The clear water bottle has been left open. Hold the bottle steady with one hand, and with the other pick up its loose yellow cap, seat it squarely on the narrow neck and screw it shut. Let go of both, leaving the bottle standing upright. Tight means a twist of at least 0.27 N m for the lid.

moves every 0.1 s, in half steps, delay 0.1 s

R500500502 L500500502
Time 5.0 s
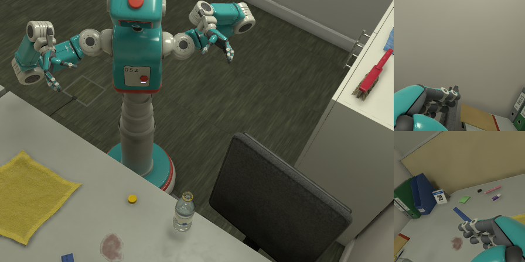C553 R438723459589522460455527414063t510492581i514569582m503570583r492570580l481569568e395758498 L541710480480524405403505522063t510508581i514430582m503430583r492430580l481431568e565726548

Lt500501500i500498500
Lt500505498i500493497m500496498r500498499
Lt500511494i500488493m500490494r500493496l500496498
L502498504t499514491i500482488m500487492r500487492l499492494
Lt500512490i500489491m500488492r500487491l498488490
Li500492493m500491493l498489489
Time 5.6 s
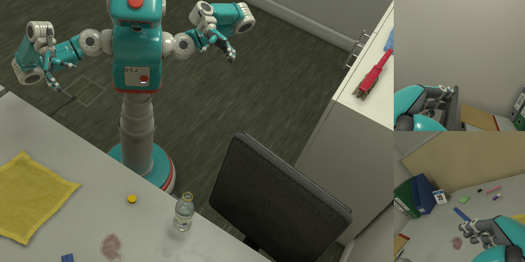C553 R438723459589522460455527414063t510492581i514569582m503570583r492570580l481569568e395758498 L541709481480524405403505522063t509520574i514417575m503419576r492420575l481426564e566727548

L500500502i500495495r500494495
Lt500501499l500496495
Li500497496
Li500498497
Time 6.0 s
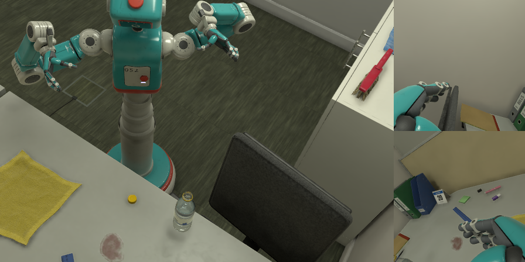C553 R438723459589522460455527415063t510492581i514569582m503570583r492570580l481569568e395758498 L541709481480524405403505522063t510525570i514413572m502412571r492412568l480418555e566726548

L498500500500502504500i500498497
L492506494500510514500
L482512486499520532500e508510488
L473516477501530550500e510512482
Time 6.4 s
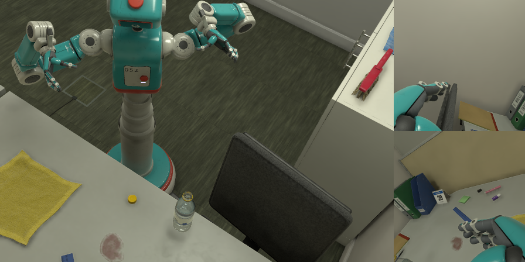C553 R437723460589522460455527415063t510492581i514569582m503570583r492570580l481569568e395758498 L540710479473523406404498527063t510525570i513413572m502412571r492412568l479417554e567728547

L461518471502538570500e517518474
L451518469506546592500e519526466
L443512470511550614500e519532460
L439500474518552635500e519538454
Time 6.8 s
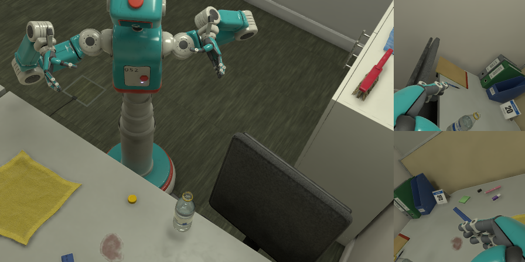C553 R438723459589522460455527415063t510492581i514569582m503570583r492570580l481569568e395759498 L530713473441499419431448551063t510525570i513412571m502412571r492412568l479417554e570733540

L443488476528554651500e519546448
L457474477540556667500e516550442
L477462473551556677500e510554440
L501460464565556686500e504558438
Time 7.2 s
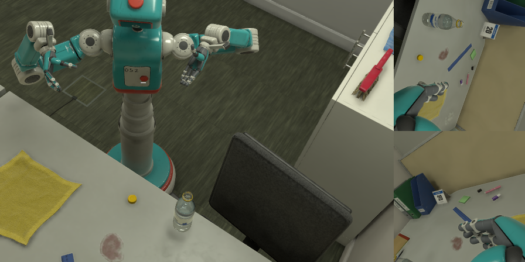C553 R438723459589522460455527415063t510492581i514569582m503570583r492570580l481569568e395758498 L520709468446445436539417539063t510525570i513412571m503412571r492412568l479417554e573742529

R500498504 L525470449575558690500
L546490431581560692500
L558518414585558692500
L561554400587552688500e474560439
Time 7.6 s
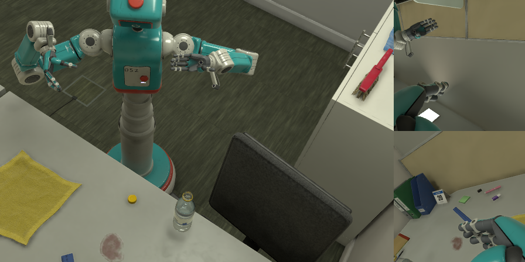C553 R438723460589522460455527415063t510492581i514569582m503570583r492570580l481569568e395758498 L527705454500450413595526485063t510525570i513412571m503412571r492412568l479417554e571756516

L551590393583544680500e469558445
L535620399579534670500e463556449
L514642412578522658500e459552455
L494656432574510640500e459546461
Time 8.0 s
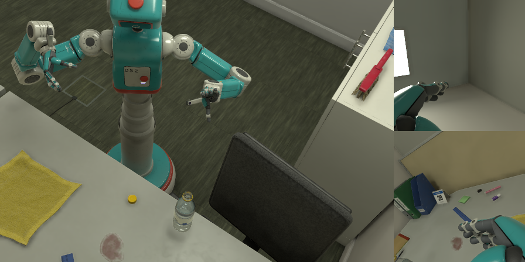C553 R438723459589522460455527415063t510492581i514569582m503570583r492570580l481569568e395758498 L536727432495513401496599513063t510525570i513412571m503412571r492412568l479417554e564767506

L477656453571498620500e459540465
L467644473565490602500e461534471
L462626491558486582500e465528475
L464604503548486561500e470522481
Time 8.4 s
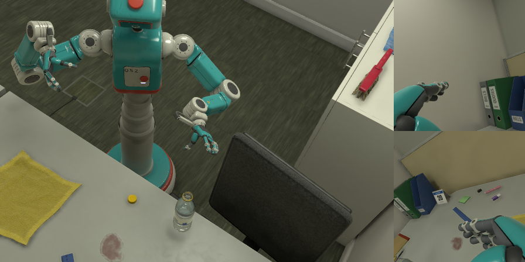C553 R438723460589522460455527415063t510492581i514569582m503570583r492570580l481569568e395758498 L530760423471546416428547551063t510525570i513412571m503412571r492412568l479417554e556775500

L470578509537488543500e476516485
L478552509525490529500e482510490
L488528508514494514500
L498508504506498504500
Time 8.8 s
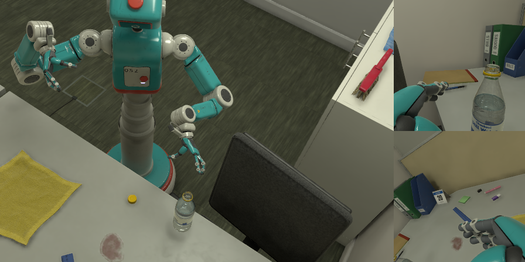C553 R437723460589522460455527415063t510492581i514569582m503570583r492570580l481569568e395758498 L524775424462555426415511551063t510525570i513412571m503412571r492412568l479417554e553777499

hold
L502498502
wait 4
L502496504
hold
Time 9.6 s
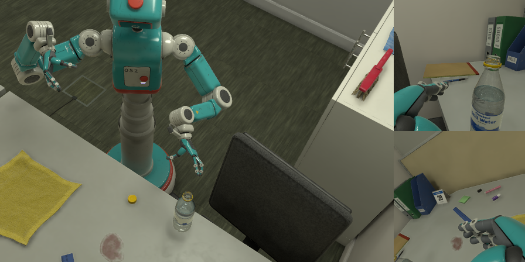C553 R437723460589522460455527415063t510492581i514569582m503570583r492570580l481569568e395758498 L524776424462556426415510551063t510525570i513412571m503412571r492412568l479417554e553777498

L502498504
hold
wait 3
R506500502500498498500
R518498500504490488500
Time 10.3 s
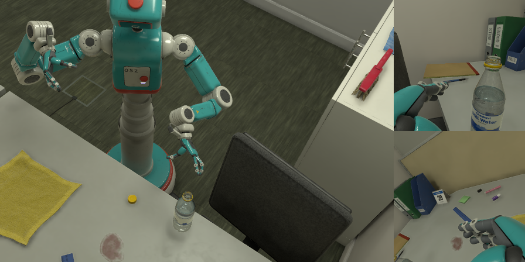C553 R438723460589522460456527414063t510492581i514569582m503570583r492570580l481569568e395758498 L524776425462556426415510551063t510525570i513412571m503412571r492412568l479417554e553777499

R534498501513478474500e506504492
R552496503523466461500e508504488
R568490506536456443500e512506482
R578480508552448427500e519510472
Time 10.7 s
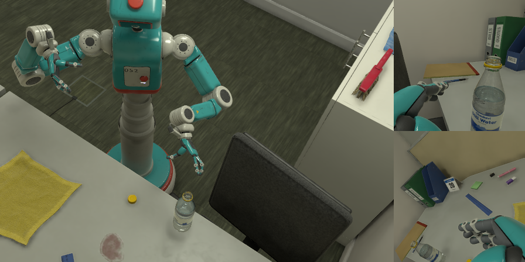C553 R446722460598505479480544413063t510492581i514569582m503570583r492570580l481569568e397759496 L524776425462556426415510551063t510525570i513412571m503412571r492412568l479417554e553777499

R578470506570442414500e523510471
R572462500589438404500e529512467
R560456486611438399500e531512465
R551458459633440398500e535510463
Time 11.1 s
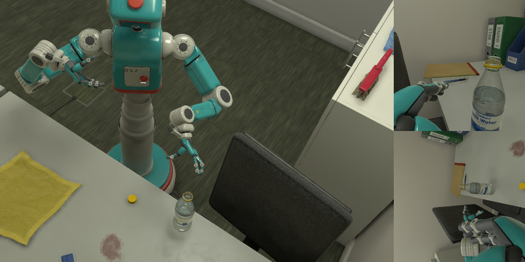C553 R461714460584445505551574455063t510492581i514569582m503570583r492570580l481569568e402761489 L524776425462556426415510551063t510525570i513412571m503412571r492412568l479417554e553777499

R544474425655444402500e539508463
R543504393668450408500e543508463
R547546371678458417500e543506465
R558596363684470427500
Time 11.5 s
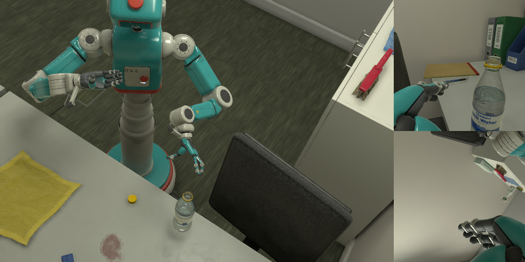C553 R470710441540427445588514545063t510492581i514569582m503570583r492570580l481569568e410763482 L524776425462556426415510551063t510525570i513412571m503412571r492412568l479417554e553777499

R563642374684484441500
R563678400677498453500
R552698433667512464500
R537702469651524476500e537498481
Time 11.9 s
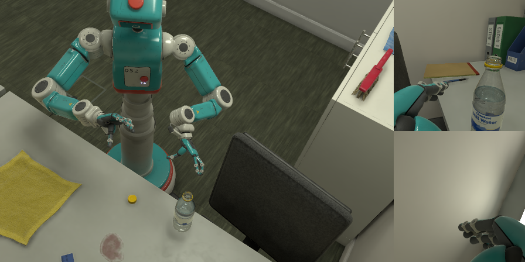C553 R482744415532522408571430509063t510492581i514569582m503570583r492570580l481569568e419763477 L524776424462556426415510551063t510525570i513412571m503412571r492412568l479417554e553777499

R520688499630534489500e532496483
R503662520610538499500e528494485
R491632530588536504500e524494489
R485598532566532508500e520494491
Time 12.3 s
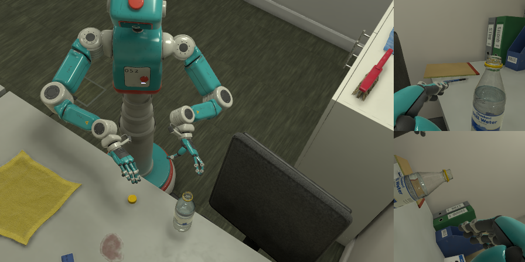C553 R486784416519586453558452435063t510492581i514569582m503570583r492570580l481569568e424763474 L524776425462556426415510551063t510525570i513412571m503412571r492412568l479417554e553777499

R485566526544524509500e516496492
R492536518524514507500e512498494
R496512508510506502500
hold
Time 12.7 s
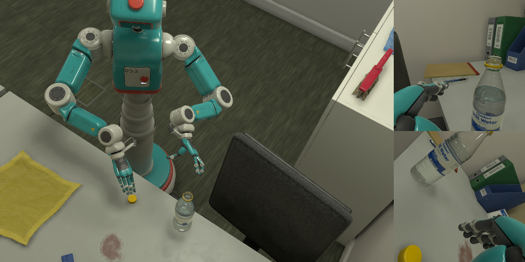C553 R483796421509597477549476416063t510492581i514569582m503570583r492570580l481569568e426762473 L524776425462556426415510551063t510525570i513412571m503412571r492412568l479417554e553777499

hold
R500498504
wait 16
Li500502500m500501501r500501501l500501502
R502504500504500502500 L502502496498498500500t500496504i500507504m500505504r500505504l501504505
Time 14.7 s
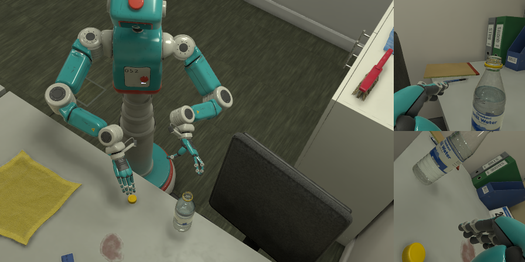C553 R483796421509597478548476416063t510492581i514569582m503570583r492570580l481569568e426762473 L524776425462556426415510551063t510525570i513413572m503413571r492412568l479417554e553777499

R506510494510500504500 L506508486496494500500i500506503
R510516486518500508500 L515516470494486502500i501503501m500505504r500505504
R514522482524500511500 L519522456492480502500t500498502i501500499
R516526482524500509500 L521526449490478504500i500499498m500499500
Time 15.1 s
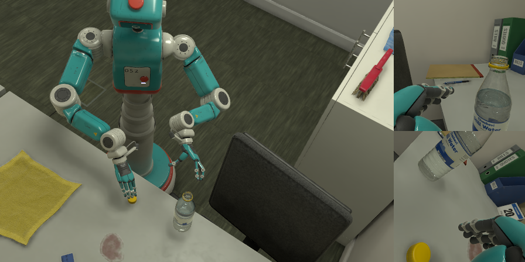C553 R485800418504599489549489414063t510492581i514569582m503570583r492570580l481569568e433761471 L527779418469553421410511543063t510520574i514421577m503418576r492418573l480420559e549779496

R512528486520500507500 L521528447490478502500i500497497m500500501
R506530494512500504500 L513524446492482502500i500497497m500501500
R502530502506500502500 L503522448494488502500i500497497m500501500
R500528504 L495518454i500498497
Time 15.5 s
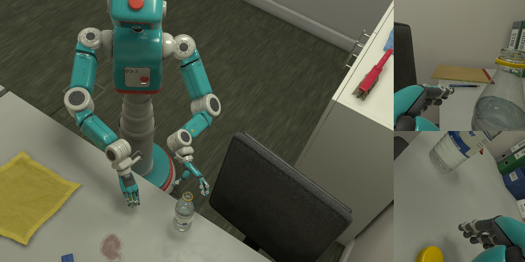C553 R487807416500600500550500413063t510492581i514569582m503570583r492570580l481569568e441762470 L530784406478547415406512531063t510520575i514420577m503419576r492419574l480420559e540780490

R498526506 L491514460i500498497
R498518506 L491508468i501498497
R498512506 L491506474
L494504482i500500498
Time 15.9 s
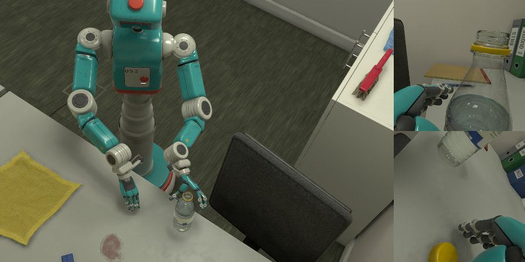C553 R487811416500600500550500413063t510492581i514569582m503570583r492570580l481569568e443764471 L529787398479547414405512530063t510520575i514419576m503418575r492419574l480420559e533777485

L496502490
L498500498
hold
hold
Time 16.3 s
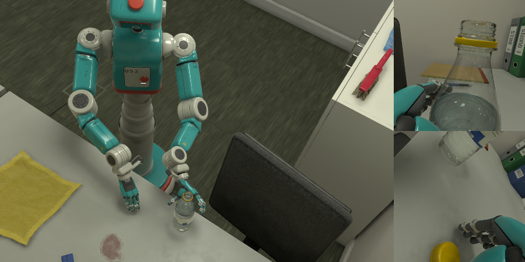C553 R487811416500600500550500413063t510492581i514569582m503570583r492570580l481569568e443765471 L528788396479547414405512530063t510520575i514419575m503418575r492419574l480420559e531775484

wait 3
R498496510 L498496506
hold
R496496508
L500498506
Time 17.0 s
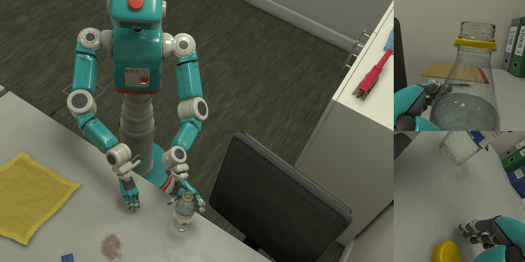C553 R487811416500600500550500413063t510492581i514569582m503570583r492570580l481569568e442765471 L528788396479547414405512530063t510520575i514419575m503418575r492419574l480420559e531775484

hold
hold
R500500504 L500496504
R500502504 L502498502
R500502502
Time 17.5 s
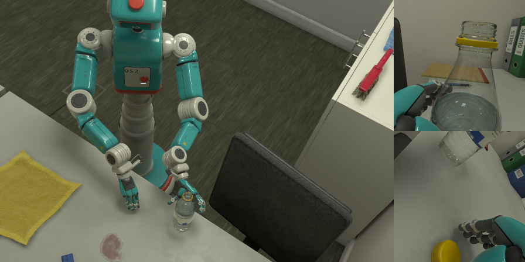C553 R487811416500600500550500413063t510492581i514569582m503570583r492570580l481569568e442765471 L528788396479547414405512530063t510520575i514419575m503418575r492419574l480420559e531775484

R500502502
hold
hold
hold
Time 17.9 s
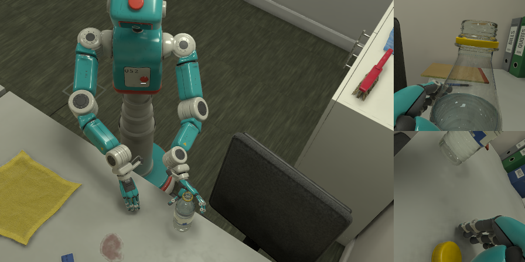C553 R487812416500600500550500413063t510492581i514569582m503570583r492570580l481569568e443765471 L528788396479547414405512530063t510520575i514419575m503418575r492419574l480420559e531775484

Rt500505501i500495501m500495500r500495500l500496502 Lt500495503i500503502m500505503r500505503l501504504
hold
Rt500506500i500494500m500495500r500495500 Li500503502m500504503r500505503l501504504
Rt500505500i500496500m500495500r500495500 Lt500498501i500502502m500504503r500505503l500504503
Rt500504500i500496500m500495500r500495500l500495502 Lt500498501i500502502m500504503r500504503l500504503
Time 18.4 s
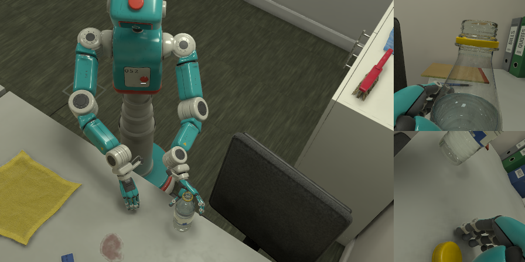C553 R487812416500600500550500413053t510499582i514562583m503564583r492564580l481565570e443765471 L529788396479547414405512530063t510515578i514423577m503424579r492425577l482426564e531775484

Rt500505500i500496500m500495500r500495500l500488503 Li500503503m500505503r500504503l500508505
Rt500505500i500496500m500495500r500495500 Lt500504498i500505503m500505502r500505502l500504503
Rt500504500i500496500m500495500r500495500 Li500507504m500506502r500507501l500504502
Rt500505500i500496500m500495500r500495500l501496500 Li500508503m500505501r500506500l500502501
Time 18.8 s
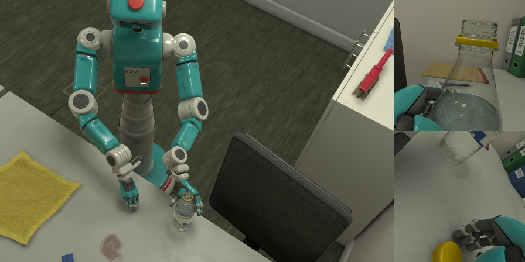C553 R487812416500600500550500413042t510505582i514557583m503557583r492557580l481553572e443765471 L529788396479547414405512530063t510517577i514428581m503430582r492431580l481432568e531775484

Rt500504500i500496500m500495500r500495500l500496500 Lt500501499m500504500r500505500
Rt500504500i500496500m500495500r500495500 Li500504501m500504500r500505500
Rt500504500i500495500m500495500r500495500l500497500 Lm500505500r500505500
Rt500504500i500495500m500495500r500495500l500496500 Lm500505500r500505500
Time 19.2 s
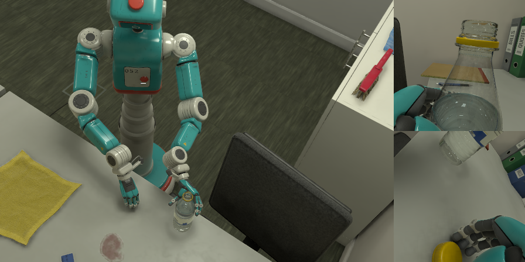C553 R487812416500600500550500413032t510510582i514552583m503551583r492551580l481549572e443765471 L529788396479547414405512530063t510518576i513433583m503436583r492438580l481433568e531775484

Rt500504500i500494500m500495500r500495500l500496500 Lt500501499m500505500r500505500
Rt500505500i500494500m500495500r500495500l500495500 Lt500502498m500505500r500505500l500498499
Rt499500500i500494500m500499500r500495500l500495500 Lt500502498m500505500r500501500l500496498
Rt500505499i500497499m500499499r500495500l500497500 Lt500502498m500505500r500499500
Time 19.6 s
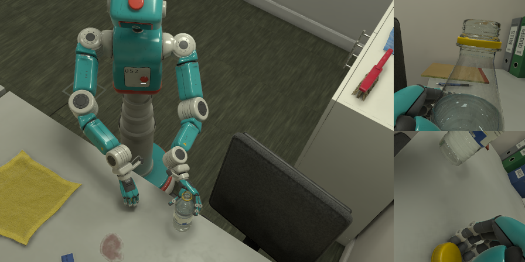C553 R487812416500600500550500413026t510511582i514546583m503547583r492545580l481543572e443765471 L529788396479547414405512530063t510520574i513434583m503441583r492442580l481431567e531775484

Rt501515497i500494498m500497499 Lt500498501i500503501m500501500r500501500
Rt502520495i500493498m500495499 Lt500491505i500508501m500503499l500501501
Rt502515497 Lt501484508i500512501m500506499r500503500l500502501
R498492506500498500500t501515496i499491498m500494498 L498494506t501484507i500511501m500508499r500504500
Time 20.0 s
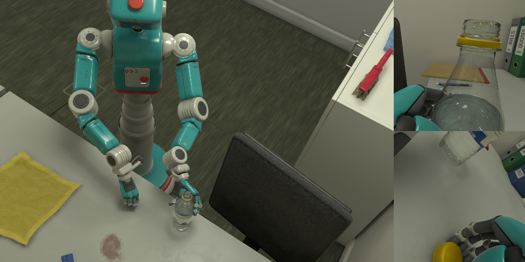C553 R487812416500600500550500413023t510514582i514547583m502548583r492541580l481542572e443765471 L529788396479547414405512530063t510515577i513440584m503442583r492442580l481431567e531775484

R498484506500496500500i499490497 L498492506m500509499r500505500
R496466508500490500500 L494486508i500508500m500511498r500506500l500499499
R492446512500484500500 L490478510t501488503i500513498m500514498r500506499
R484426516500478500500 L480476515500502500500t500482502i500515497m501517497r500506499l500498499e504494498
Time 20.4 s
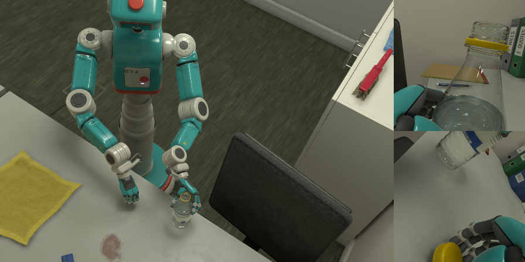C553 R487806416500600500555500417023t510514582i514546583m502547583r492541580l481542572e440762470 L528786396479547414405512530052t510508581i513446584m502446583r492446580l481431567e532775484

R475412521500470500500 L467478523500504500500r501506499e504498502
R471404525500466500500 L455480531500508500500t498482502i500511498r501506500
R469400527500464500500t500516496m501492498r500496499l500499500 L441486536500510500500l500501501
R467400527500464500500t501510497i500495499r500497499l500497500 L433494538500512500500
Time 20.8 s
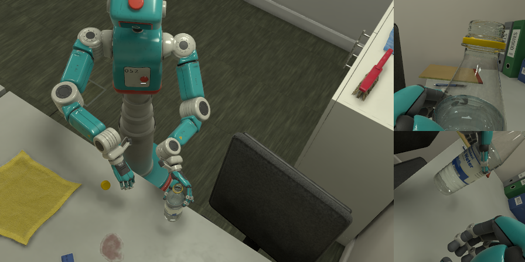C553 R481787420500600500573500432003t511527579i513538580m503542581r492541580l481542572e430754470 L518783402474547416407512535049t510507581i513448583m503448583r492448580l481429566e533777486

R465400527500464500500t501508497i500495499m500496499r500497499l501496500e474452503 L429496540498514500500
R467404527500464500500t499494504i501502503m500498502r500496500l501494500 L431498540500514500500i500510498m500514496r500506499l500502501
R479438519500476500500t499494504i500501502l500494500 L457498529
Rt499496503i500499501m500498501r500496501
